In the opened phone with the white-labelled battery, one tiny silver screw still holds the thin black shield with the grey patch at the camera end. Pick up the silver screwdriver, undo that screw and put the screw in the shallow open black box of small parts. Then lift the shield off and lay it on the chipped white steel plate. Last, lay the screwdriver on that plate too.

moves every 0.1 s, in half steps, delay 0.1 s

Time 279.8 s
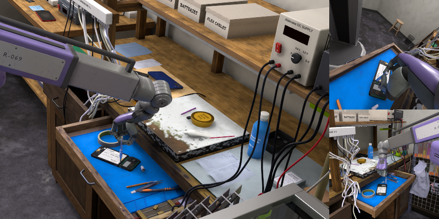C529 R491714567498598481419510558000t518539603i520556603m507533570r492529564l483531556e495653554

hold
R500496500
R500492500
hold
hold
hold
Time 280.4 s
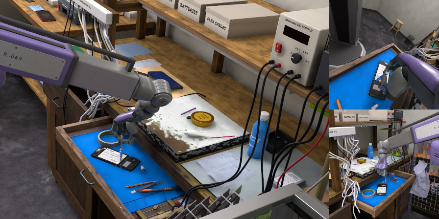C529 R491713567498598481419510558000t518539603i520556603m507533570r492529564l483531556e495653554

R499502499500500497500
R500504497500498497500
R500504497500494497500
R499500499500486500500
R497500500500474500500
R499500499500462500500
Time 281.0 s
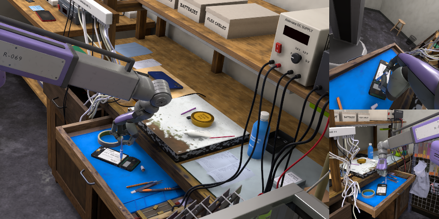C529 R491714567501598481417511554000t518539603i520556603m507533570r492529564l483531556e494653555

R499500499500454500500
R497500500500452500500
R497500500500450500500
R497500500500450500500
R499500499500450500500
